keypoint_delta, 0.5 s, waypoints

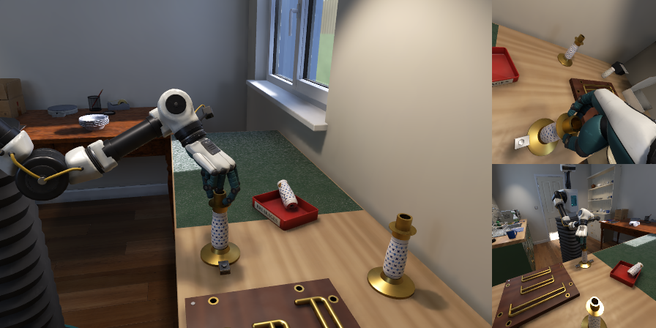R -55 361 709, 0 100 0, 88 0 -47, 30, tips 15 24 124, 24 69 125, 6 69 125, -10 43 56, -22 42 51. Base. Camera 526, 1 37 93, 100 -2 0

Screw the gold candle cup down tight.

R499501498502500443500499557t500500500i500500500m501501501r500497507l500498506 B500500500
